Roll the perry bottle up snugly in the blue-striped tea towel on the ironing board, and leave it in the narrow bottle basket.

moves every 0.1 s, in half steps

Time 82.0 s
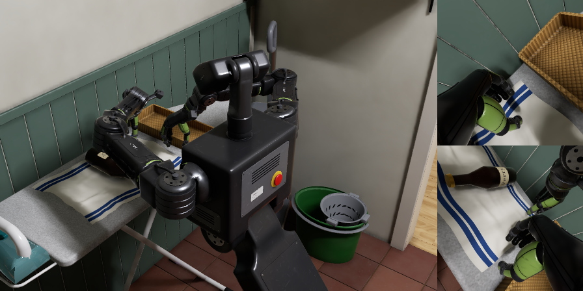C534 R460754635500600500402500519040t515519624i521574625m504574625r488575622l472577610e553710663 L418760660501600500565499424040t515480625i521426625m504426626r488425622l472423610e421700564

hold
L497494496502500501500
hold
hold
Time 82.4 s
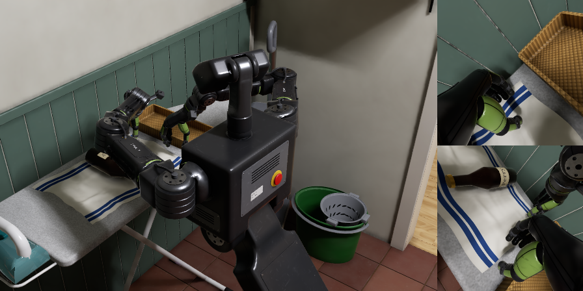C534 R459753635501600500402500519040t515519624i521574625m504574625r488575622l472577610e553709663 L417760660500600500566500425040t515480625i521426625m504426626r488425622l472423610e422701565

hold
hold
R493514492500514500500 L499506502
R486528484500530500500 L500516504
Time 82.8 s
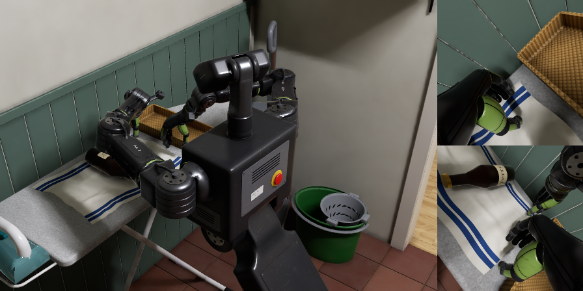C534 R459756634500600500404500527040t515519624i521574625m504574625r488575622l472577610e552710663 L417761661500600500566500425040t515480625i521426625m504426626r488425622l472423610e423702565

R483534480500534500500 L501518503
R484532483502534501500 L500512500
R489530487502526501500 L500508500e507528504
R494528490502516501500 L501510498500500500500e505530503
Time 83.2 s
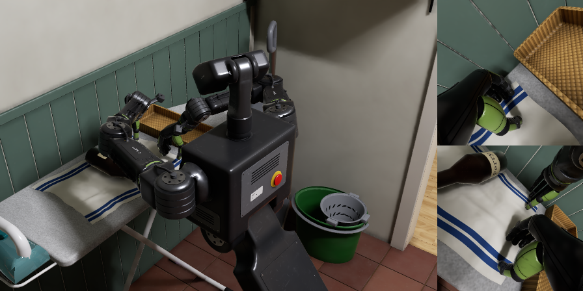C534 R455763631500600500412500547040t515519624i521574625m504574625r488575622l472577610e542716663 L417765662500600500566500425040t515480625i521426625m504426626r488425622l472423610e424706566

R498524495500508500500 L500512496e504524502
R499518497 L499506497e504516502
R502514496 L500508496
hold
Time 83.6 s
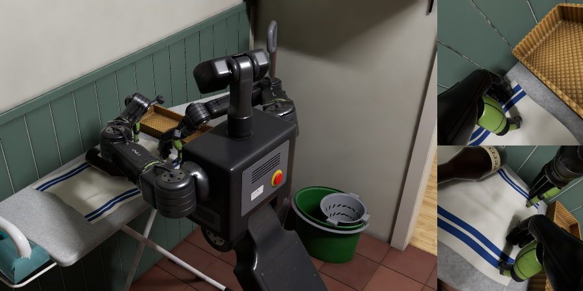C534 R455766631499600500413499549040t515519624i521574625m504574625r488575622l472577610e541718662 L417766662500600501566501425040t515480624i521426625m504426625r488425622l472423610e424709566

R499506497
Lt501501500
Rt500504501i500496501m500496501r500495500l500497500 Lt501495500i500504500m500505500r500506500l500504500
R499504497 L503504495
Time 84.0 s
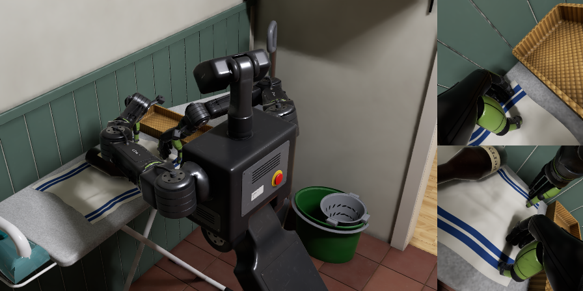C534 R455766631499600500413499549039t515519625i521572626m504573625r488573622l472576610e541718662 L417766662500600501566501425038t515480625i521427625m504427625r487428622l472425610e424709566

R498502499t500505500i500495500m500496500r500495500l500497500 L504502493t500495500i500505500m500505500r500506500l500504500e498510499
R497504501t500507500i500493500m500494500r500495500l500496500 L504502493t500495500i500505500m500505500r500506499l500505500e497516496
R497504501t500507499i500493499r500495500 L504502493t500495500i500504500m500505500r500506500e497514496
R498504499i500493500m500495500r500495500l500496500 L504502493t500495500i500505500m500505500r500506500l500505500
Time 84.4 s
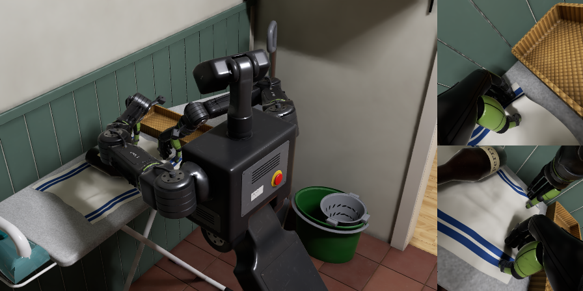C534 R454766632499600500413499549028t515524625i521566626m504568626r488566622l472571610e541717662 L418766661500600501566500425027t514475625i521433625m504433625r488436622l472431610e423711565

R498504499t500507499i500493499m500494499r500495500l500495500 L504502493t501494500i500505500m500505500r500505500l500506500
R498502499t500505500i500494500m500494500r500495500l500495500 L505502491t501494500i500505500m500505500r500506500l500506500
R498502499t500504500i500493500m500495500r500494500l500494499 Lt501494500i500505500m500505500r500506500l501506500
R498502499t500504500m500495500r500494500l500494499 L504502493t501494500i500505500m500505500r500505500l501506500
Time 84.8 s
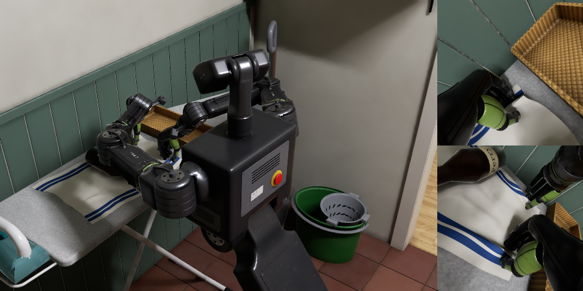C534 R453766632499600500413499549016t515529624i521561626m504561625r488560622l472565609e540718662 L419766660500600500566500425017t515470625i521439625m504439626r487443622l472438610e423711565

R498504499t500504500i500492499m500495500r500494500l500494500 L504502493t500493500i500505500m500506500r500506500l500506500
R498504499t500504500i500491499m500495500r500494500l500495500 L504502493t501493499i500505500m500506500r500506500l500506500
R498504499t500505500i500495499m500495500r500494500l501495500 L504504493t501492499i500505500m500506500r500506500l500506500
R498504499t500505500i500498499m500495500r500494500l501495500 L504504493t501492499i500505500m500506500r500506499l500506500
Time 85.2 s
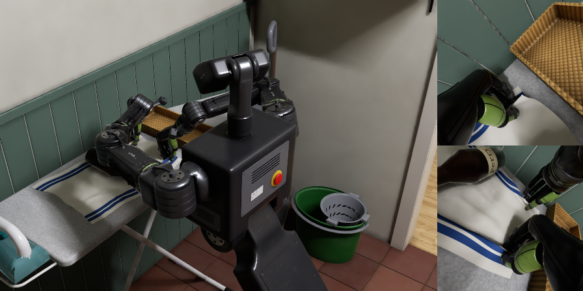C534 R452766633499600500413499549006t515535624i521556626m504555626r488552622l472558609e540718662 L420766659500600501566500425005t514465625i521445626m504445626r487450622l472446610e422711564

R498504499t500505500m500495500r500494500l500495500 L504502493i500506500m500506500l500506499
Rt500505500m500494500l500495500 Lt501493499i500506499m500506499
Rt500506500m500494500l500495500 Lt500493499i500506498m500501499r500501500
R502504496t500506500m500499500l500495500 Lt500494499i500504499m500502499
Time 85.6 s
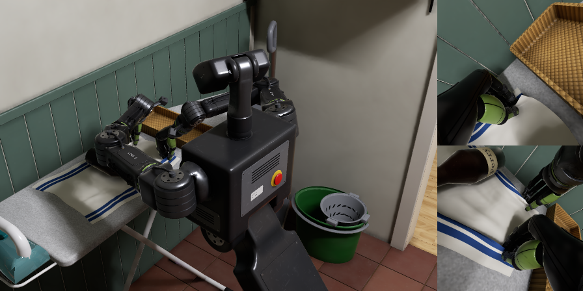C534 R451766633499600500413499549000t515539625i521556626m504551626r487547622l472552609e539718662 L420766659500600501566500425000t515462625i522448626m504448626r487453621l472451609e421711564

Rt500507500 Lt501489497i499506498m500503499
R503504495t500508499 L498504495t502485495i499509497m500505498
R500502496t500505498i500497499m500497499 L498502495t502483494i499510496m500506497
R498492495t501511496i500492498m501493498 L496492491
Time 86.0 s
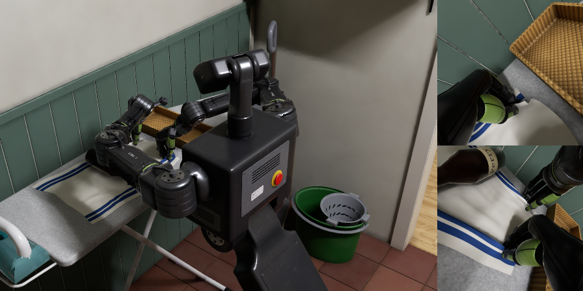C534 R451766633499600500413500549000t515542625i521557626m503552626r488547622l472549609e539718662 L420766659500600500566500424000t515461625i522449626m504449626r487453622l472451609e421711564

R496480491t501516494i499489497m501491497 L494480490
R495470488t501517494 L494470490500500500500m501505498
R495466488 L497466489
R497468489 L497466489
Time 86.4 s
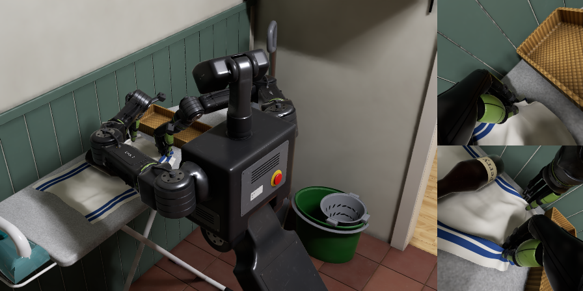C534 R450760631500600500413500549000t516542625i521555626m504550627r488547622l472549609e537716663 L419760657500600500566500425000t515461625i523448626m504450626r487453621l472451609e419709562

R496470491 L494470490
R496482494 L495482493
hold
R501498498
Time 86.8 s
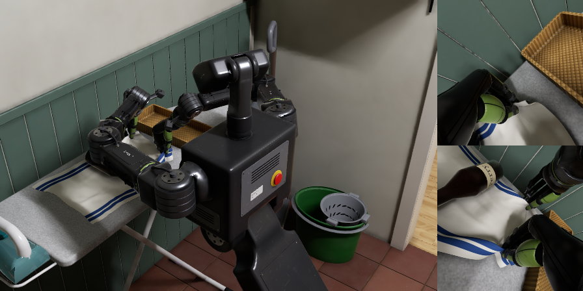C534 R450757630500600500413500549000t516542625i521555626m504550627r488547622l472549609e535714663 L418757656500600500566500425000t515461625i523448626m504450626r487453621l472451609e418707561

hold
hold
hold
R479478471500490500500 L481480472
R458460447500482500500e442478495 L461462449500498500500e455476457
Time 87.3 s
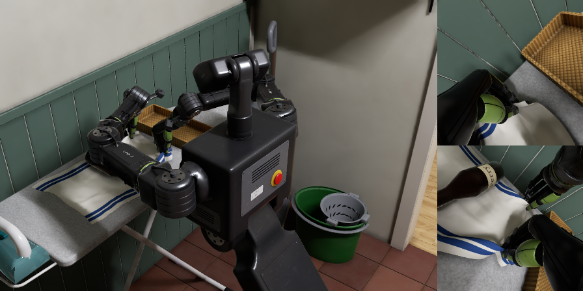C534 R448755629499600500411500546000t516542625i521555626m504550627r488547622l472549609e533713662 L417756655500600500566500424000t515461625i523448626m504450626r487453621l472451609e416706559

R450454436502478501500 L450454436500496500500
R452458437502478501500 L450458436500494500500
R452464437500478500500 L452462437
R450470436500478500500 L453470438498496499500
